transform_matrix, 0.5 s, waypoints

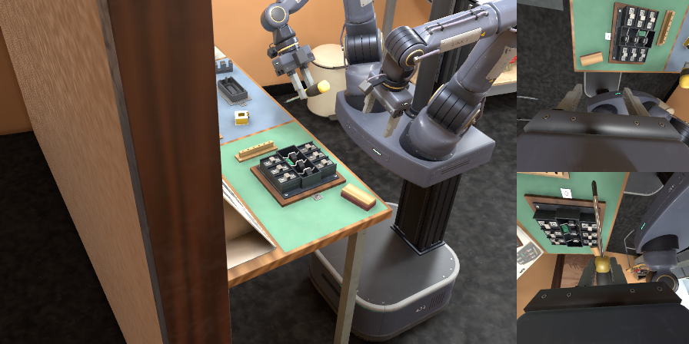R 376 -41 1061, -13 62 -77, -98 -20 0, 26. L 347 226 1119, 0 -22 -98, 0 -98 22, 76. Base. Camera 1146 1091 1915, -36 -67 -64, -88 48 0
right matrix: 0.158 -0.979 -0.127 0.376 -0.757 -0.203 0.622 -0.041 -0.635 -0.002 -0.773 1.061; gripper: 0.026
left matrix: 1.000 -0.001 0.000 0.347 -0.001 -0.977 -0.215 0.226 0.000 0.215 -0.977 1.119; gripper: 0.076
base: 0.000 0.000 0.000

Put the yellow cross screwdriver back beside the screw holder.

right matrix: 0.432 -0.867 -0.249 0.393 -0.754 -0.499 0.428 -0.084 -0.495 0.003 -0.869 1.041; gripper: 0.000
left matrix: 1.000 0.000 -0.002 0.341 0.000 -1.000 -0.001 0.289 -0.002 0.001 -1.000 1.103; gripper: 0.080
